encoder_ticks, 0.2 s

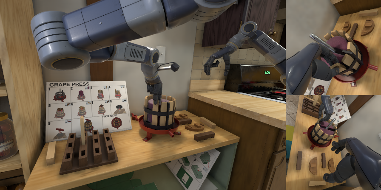R joints 67 56 -56 116 85 -98 -23, 387 -210 343, 0 0 -100, 50 87 0, 69, tips 15 4 124, 24 89 126, 6 88 125, -10 40 66, -21 39 59. L joints 60 68 -103 113 53 -51 19, 433 113 202, 1 -1 -100, -74 67 -1, 7, tips 16 -35 124, 25 -56 126, 6 -58 125, -10 -43 56, -22 -42 51. Torso joints 661. Base. Camera -131 421 383, 90 -38 -23, -38 -92 4
2809,2689,1413,3371,3013,932,1791,69,15,4,124,24,89,126,6,88,125,-10,40,66,-21,39,59,2727,2824,875,3336,2653,1466,2265,7,16,-35,124,25,-56,126,6,-58,125,-10,-43,56,-22,-42,51,661,0,0,2048

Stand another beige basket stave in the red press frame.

2809,2689,1413,3371,3013,932,1791,69,15,4,124,24,89,126,6,89,125,-10,40,66,-21,39,60,2730,2814,864,3330,2641,1474,2262,0,18,-54,117,22,-44,121,6,-50,121,-11,-42,56,-22,-42,51,661,0,0,2048
